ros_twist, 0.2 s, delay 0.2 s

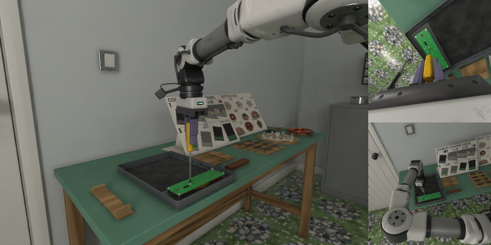R 722 55 158, 0 -1 -100, 70 -71 1, 19. Base. Camera 529 595 299, 36 -92 -16, -93 -37 -2

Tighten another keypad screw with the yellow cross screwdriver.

twist: {linear: {x: -0.001, y: 0.008, z: 0.000}, angular: {x: -0.01, y: 0.00, z: -2.26}}
gripper: {position: 0.009}
cmd_vel: {linear: {x: 0.000, y: 0.000}, angular: {z: 0.00}}
